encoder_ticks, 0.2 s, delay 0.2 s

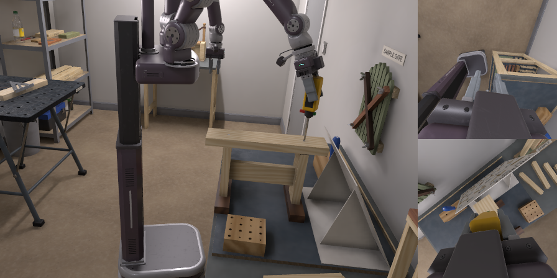R joints 41 25 21 86 1 24 -1, 451 -530 1263, 31 -27 -91, -65 -76 0, 46. L joints 30 1 55 108 1 16 39, 290 322 1131, 1 0 -100, 94 -35 1, 30. Torso joints 964. Base. Camera -73 -1535 1572, 17 90 -41, 98 -16 6
2518,2328,2284,3029,2056,2322,2036,46,2387,2064,2671,3273,2056,2227,2495,30,964,0,0,2048

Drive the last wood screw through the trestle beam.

2516,2341,2290,3027,2047,2314,2056,36,2383,2063,2670,3273,2052,2229,2502,30,963,0,0,2048
